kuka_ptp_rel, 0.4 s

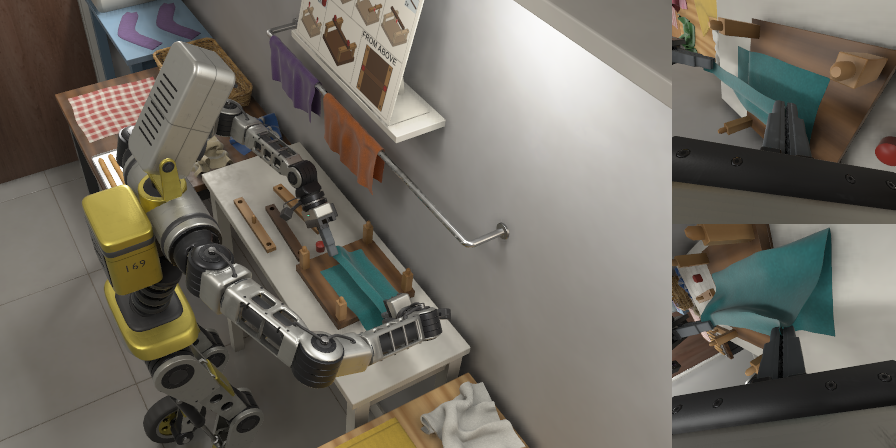R joints 79 75 -97 84 -43 67 -9, 428 -329 77, 5 71 -71, 3 -71 -71, 2. L joints 75 25 -91 101 87 -42 69, 412 -91 90, 3 -71 -71, 5 71 -71, 2. Torso joints 435. Base. Camera -246 -1232 1485, 36 61 -70, 87 -49 1

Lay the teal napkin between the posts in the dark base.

R: PTP_REL {A1 -1.69, A2 -1.12, A3 -1.40, A4 -1.57, A5 0.04, A6 2.67, A7 2.04}
R: GRIP(0.0)
L: PTP_REL {A1 -2.80, A2 -0.37, A3 -0.02, A4 -0.89, A5 3.69, A6 -0.68, A7 -0.97}
L: GRIP(0.0)
